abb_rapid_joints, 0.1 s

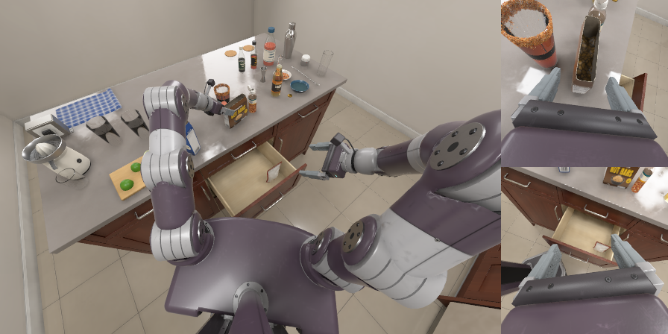R joints 26 -3 18 133 68 53 22, 361 -151 1151, 38 64 -67, 92 -30 25, 94. L joints 15 52 6 72 71 36 76, 689 228 1059, 61 -41 -67, -55 -83 1, 86. Torso joints 786. Camera 10 9 1647, 51 7 -86, 13 -99 0
T_ROB_R: MoveAbsJ [25.9,-3.4,18.3,133.1,68.0,52.9,22.0], vmax, fine, tool0;
T_ROB_R: g_MoveTo 94.0;
T_ROB_L: MoveAbsJ [14.9,52.5,5.9,72.0,70.5,36.3,76.5], vmax, fine, tool0;
T_ROB_L: g_MoveTo 86.0;
Set_torso [786.4];

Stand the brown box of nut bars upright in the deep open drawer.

T_ROB_R: MoveAbsJ [26.0,-3.4,18.3,133.1,68.0,53.0,22.0], vmax, fine, tool0;
T_ROB_L: MoveAbsJ [13.1,58.5,5.0,66.3,70.7,35.2,77.7], vmax, fine, tool0;
